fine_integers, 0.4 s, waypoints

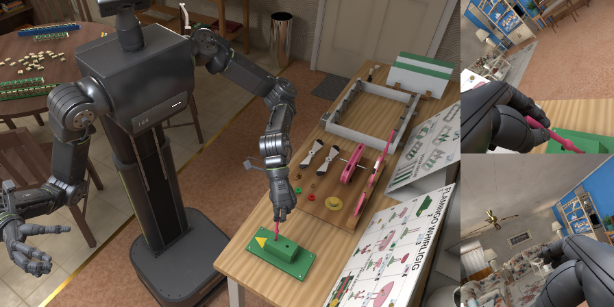R 345 -410 384, 67 70 -24, 73 -58 35, 81, tips 13 -10 103, 18 89 104, 3 90 105, -11 90 102, -24 88 86. L 523 75 171, 9 -7 -99, -84 53 -11, 0, tips 13 -35 104, 20 -46 106, 6 -46 105, -8 -35 47, -18 -35 43. Base. Camera 868 -386 981, -54 47 -70, 69 73 -4
34492,-40966,38443,-18936,-12649,-17471,8060,1253,-1035,10329,1775,8898,10428,330,8962,10528,-1055,8990,10218,-2364,8785,8576,52302,7532,17103,-14865,27115,-1601,0,1327,-3457,10397,2029,-4585,10582,556,-4576,10496,-818,-3541,4699,-1845,-3483,4278,0,0,0

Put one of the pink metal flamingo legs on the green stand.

34518,-40968,38439,-18932,-12663,-17486,8060,1252,-1034,10329,1776,8898,10428,330,8961,10529,-1056,8989,10218,-2365,8784,8576,52322,7541,17046,-14869,27115,-1593,2146,1226,-2259,10496,2019,-5574,10565,555,-5568,10577,-811,-3380,5548,-1753,-3320,4837,3,-4,0
